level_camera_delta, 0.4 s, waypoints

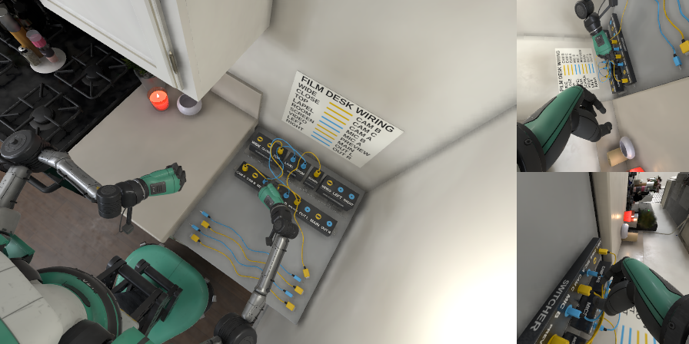R 140 940 292, 41 67 62, -84 1 55, 16, tips 15 25 124, 15 69 125, 7 44 74, -10 40 66, -21 39 59. L -196 776 285, 1 68 74, -100 -1 2, 10, tips 15 -30 124, 15 -65 125, 7 -44 74, -10 -40 66, -21 -39 59. Base. Camera 1028, 8 93 36, 100 -8 0

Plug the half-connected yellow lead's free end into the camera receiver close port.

R406378499501499501499t500500500i500500500m500499499r500500500l499500500 L500500500500500500501t500500500i500500500m500500500r500500499l500500500 B500500500
